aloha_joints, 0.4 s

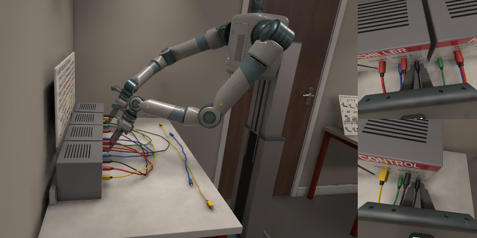R joints 58 44 -95 76 42 -38 59, 724 -373 45, 50 0 -86, -1 -100 0, 18. L joints 26 -8 -23 69 -9 -69 26, 728 35 46, 50 0 -86, 1 -100 0, 18. Torso joints 917. Base. Camera 754 1286 598, -26 -92 -29, -96 24 11
[0.460, -0.131, -0.396, 1.212, -0.162, -1.203, 0.458, 0.14, 1.011, 0.777, -1.653, 1.325, 0.730, -0.662, 1.021, 0.14, 0.917, 0.000, 0.000, 0.000]

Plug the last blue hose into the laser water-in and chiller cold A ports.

[0.460, -0.131, -0.396, 1.212, -0.162, -1.203, 0.458, 0.14, 1.013, 0.774, -1.654, 1.318, 0.736, -0.660, 1.016, 0.14, 0.917, 0.000, 0.000, 0.000]
